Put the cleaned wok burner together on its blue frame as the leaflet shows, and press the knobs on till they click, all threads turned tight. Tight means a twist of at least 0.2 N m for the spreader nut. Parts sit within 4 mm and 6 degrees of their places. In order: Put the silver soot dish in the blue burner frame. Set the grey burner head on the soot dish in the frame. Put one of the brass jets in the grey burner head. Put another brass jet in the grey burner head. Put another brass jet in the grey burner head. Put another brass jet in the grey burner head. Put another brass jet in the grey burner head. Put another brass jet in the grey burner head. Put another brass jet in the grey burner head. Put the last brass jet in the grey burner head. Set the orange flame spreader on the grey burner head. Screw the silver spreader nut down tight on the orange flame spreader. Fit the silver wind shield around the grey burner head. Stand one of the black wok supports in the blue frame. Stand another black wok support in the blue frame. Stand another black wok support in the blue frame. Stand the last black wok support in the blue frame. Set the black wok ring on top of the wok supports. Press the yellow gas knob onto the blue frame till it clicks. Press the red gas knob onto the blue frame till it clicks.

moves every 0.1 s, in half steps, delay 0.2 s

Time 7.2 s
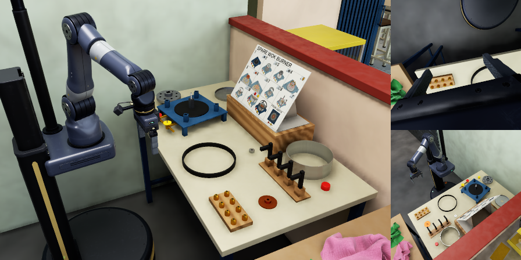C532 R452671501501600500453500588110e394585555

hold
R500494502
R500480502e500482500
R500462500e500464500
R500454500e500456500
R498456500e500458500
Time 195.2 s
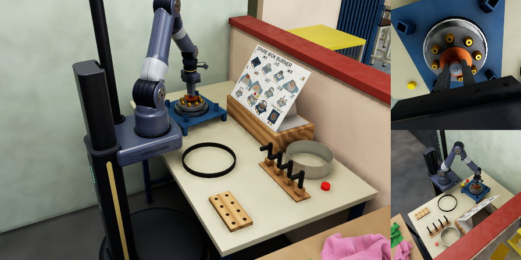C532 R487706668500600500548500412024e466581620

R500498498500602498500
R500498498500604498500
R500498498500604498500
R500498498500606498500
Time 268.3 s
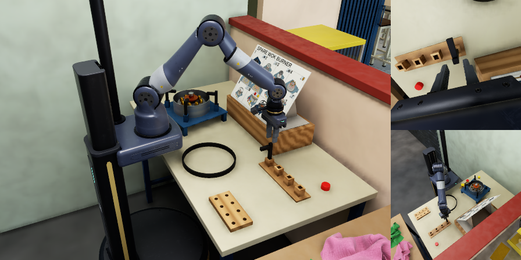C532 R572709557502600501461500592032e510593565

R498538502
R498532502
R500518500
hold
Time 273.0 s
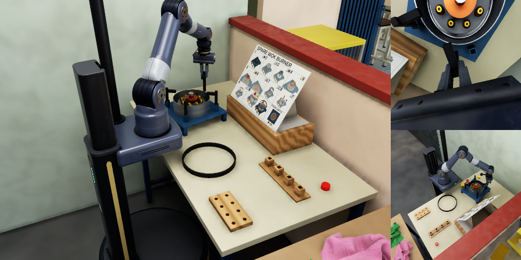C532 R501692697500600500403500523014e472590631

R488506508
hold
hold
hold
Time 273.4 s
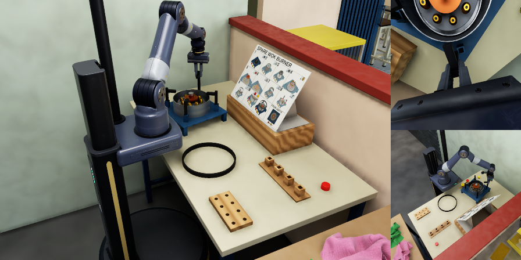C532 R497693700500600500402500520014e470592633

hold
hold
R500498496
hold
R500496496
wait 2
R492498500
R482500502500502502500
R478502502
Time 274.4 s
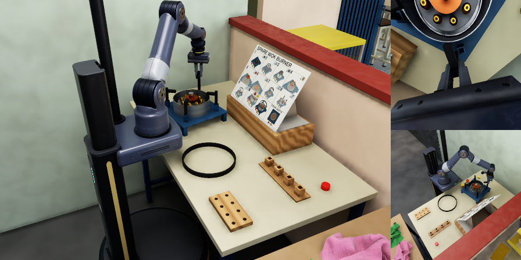C532 R498693700500600500402500520014e470592633

R482502502
R490504502
R496508500
R500512498
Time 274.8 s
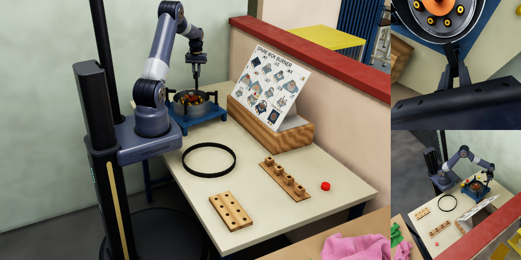C532 R493694701499600500402499521014e469592634

R500512496
R500506496
hold
hold
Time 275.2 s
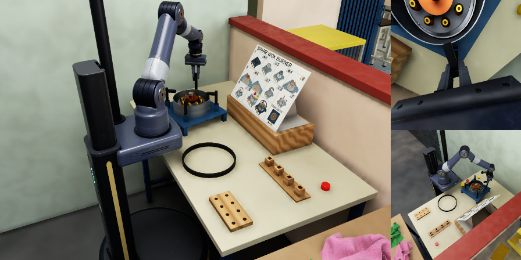C532 R494697701499600500402499521014e469593635

R498510498
R498522498
R500530498
R500528498
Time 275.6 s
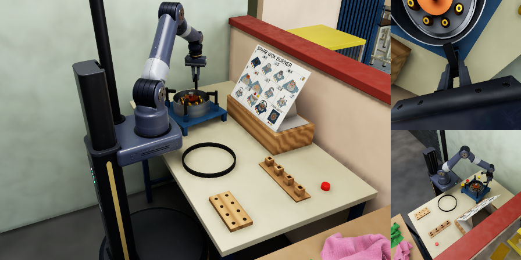C532 R493701701499600500402499521014e469594636

R500522496
R500512498
hold
hold
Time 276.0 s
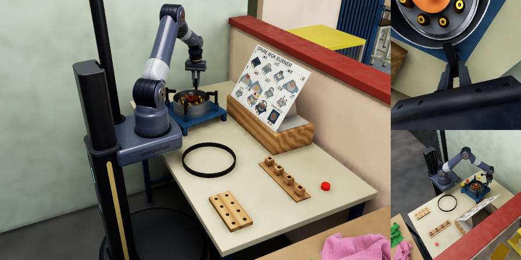C532 R494705701499600500402499521014e470596638

hold
R498500498500500500512
hold
hold
R500498496
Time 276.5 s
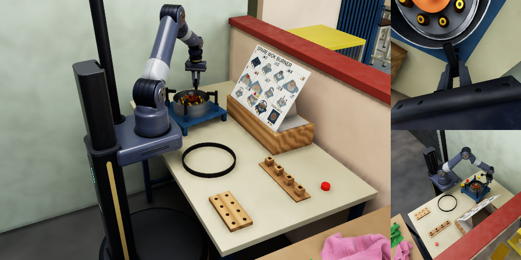C532 R493705701499600499402499521023e470597638

hold
hold
hold
R500478498
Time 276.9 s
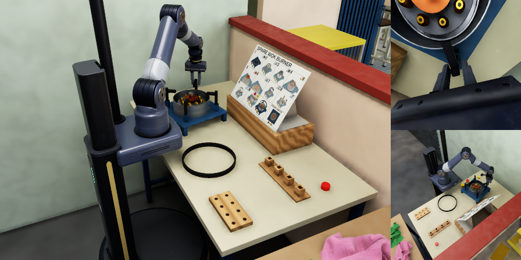C532 R493705701499600500402499521026e470597638

R500458498
R500442498
R502436492
R508432468
R518438440
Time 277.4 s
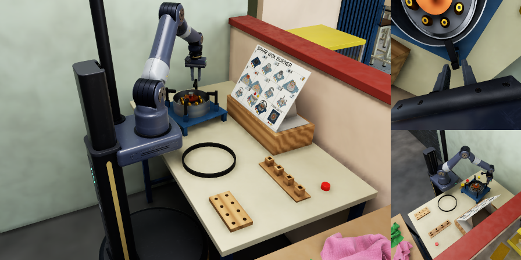C532 R494694701499600500402499521026e469592634

R524468414
R529500400
R529522398
R529530398
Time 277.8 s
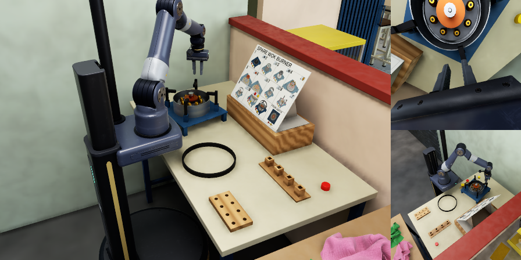C532 R499687684499600500402499521026e469582621

R531536398
R531536400
R529536400
R529536400
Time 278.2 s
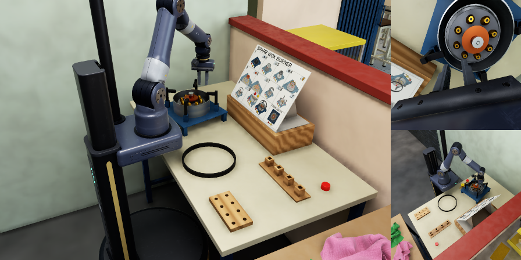C532 R504694665499600500402499521026e472578612

R529534400
R529536398500500500500
R529536398
R529538400
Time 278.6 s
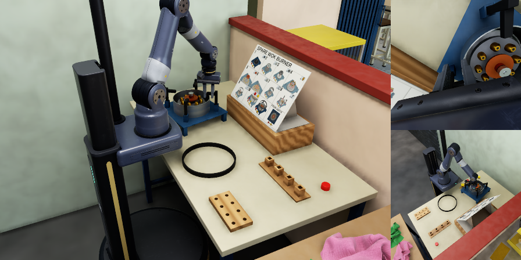C532 R511702643499600500402499521026e477577605

R529538400
R529538402
R526540408
R522540416
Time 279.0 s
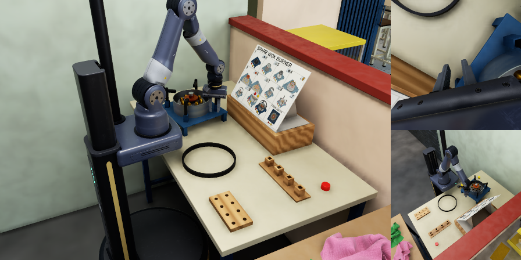C532 R517711622499600500402499521026e486579599

R518534440
R510526464
R504514484
hold
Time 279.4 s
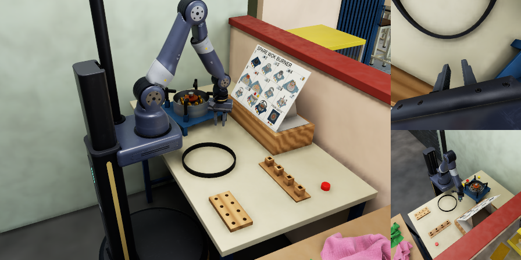C532 R522719606499600500402499521026e495583594

hold
hold
R500500498
B496502500
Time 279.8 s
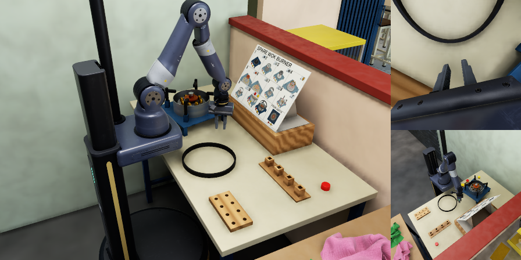C532 R522720605500600500402500521026e495583594

B486508500
B474514500
R494496500500498500500 B469516500
B474514500
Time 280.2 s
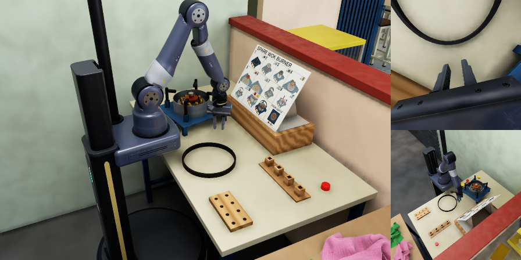C532 R516720605499600500402499521026e488583594

B486507500
hold
hold
hold
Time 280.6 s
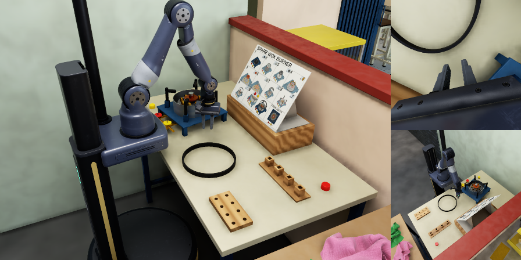C532 R507720605500600500402500520026e480583594

hold
R498494498500508500500
R500490496500516500500
R502490494500526500500
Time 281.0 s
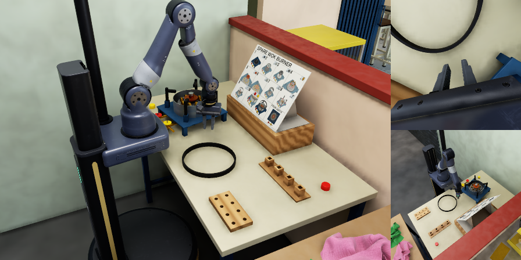C532 R508720605499600500403499522026e480583594

R502492494500534500500
R502496494500536498500
R502500494500536498500
R502500494500538500500
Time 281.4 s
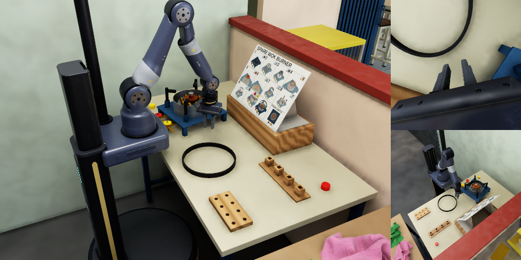C532 R508718604500600500412500547026e479582593

R502500492500538500500
R502502492500538500500
R502502494500536500500
R502502494500536500500
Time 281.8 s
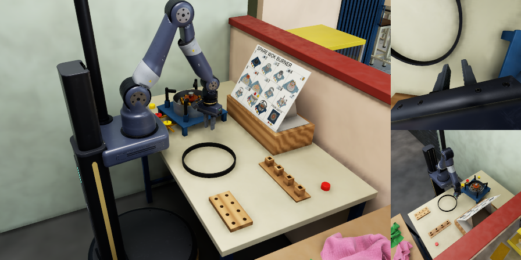C532 R509719603499600500429500570026e480582592

R502502494500538500500
R502502494500538500500
R502502494500538498500
R502504492500536498500
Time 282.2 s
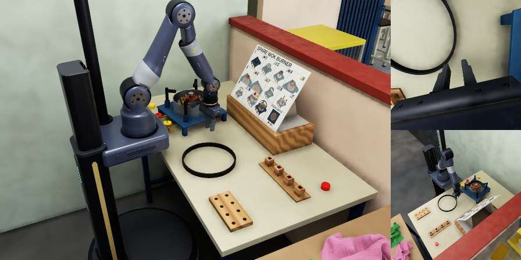C532 R510719602499600500452500588026e481582591

R502506492500536500503
R502508494500536500500
R502510494500538500500
R500512494500538500500
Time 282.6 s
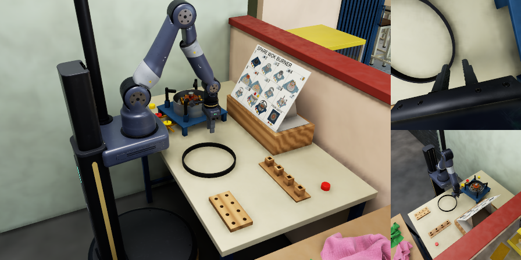C532 R510721600500600500474500597029e482583591

R502514494498536500500
R500518494498534500500
R500524494500532500500
R500530494500522500500
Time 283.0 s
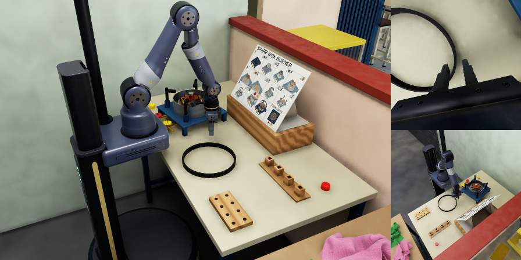C532 R511724599500600499502501600029e486586591

R500530496500512500500
R500518500500506498500
R500504500
hold
